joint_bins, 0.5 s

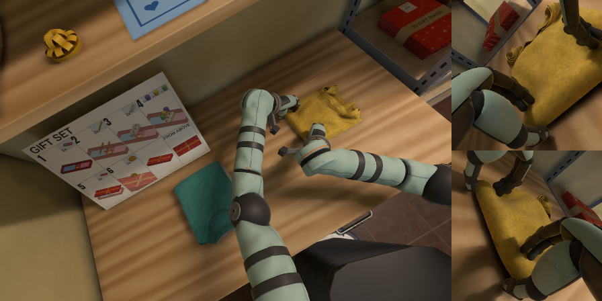R joints 61 -1 -47 76 51 -148 151, 539 21 20, 11 -9 -99, 75 -64 14, 37, tips 13 15 104, 18 64 105, 4 64 105. L joints 69 22 -31 48 101 -75 -33, 656 55 20, 4 -13 -99, -32 94 -14, 32, tips 13 -17 104, 18 -61 105, 3 -62 105. Torso joints 198. Base. Camera 327 251 655, 38 7 -92, -25 -95 -17

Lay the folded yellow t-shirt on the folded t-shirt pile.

128 129 127 128 127 130 128 116 128 128 128 128 128 128 128 128 128 128 127 128 124 128 129 125 101 128 128 128 128 128 128 128 128 129 128 128 128 128
